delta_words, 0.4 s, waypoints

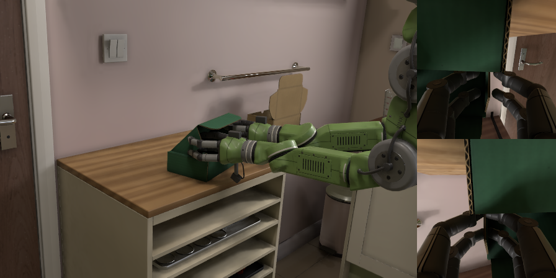R 70 359 1286, -87 7 49, -49 0 -87, 0, tips 18 -8 144, 18 4 142, -18 6 145, -18 -7 143. L -18 357 1123, -87 7 49, -49 2 -87, 20, tips 19 17 146, 18 -19 146, -18 -17 146, -18 17 146. Base. Camera 1327, 1 29 96, 100 -5 0

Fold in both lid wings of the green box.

R right 1 down 1 tipaway 0t500513494i501476483m501479488r501525485 L right 63 up 3 near 43 ccw 4 tipright 4 open 1t500501500i500500500m500499500r500501501 B500500500
